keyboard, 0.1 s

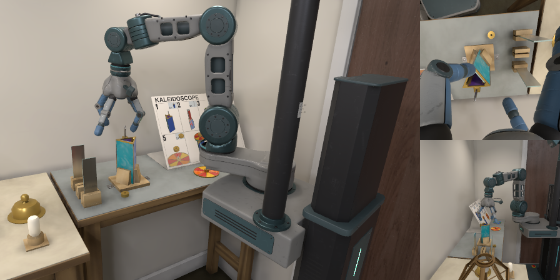R -270 291 965, -6 100 7, -97 -7 22, 74, tips 0 -46 158, 124 0 138, 0 47 158, -124 0 138. Base. Camera 518, 2 32 95, 100 -7 0

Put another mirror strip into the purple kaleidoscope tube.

> a7 f3 s14 i3 q6 j1
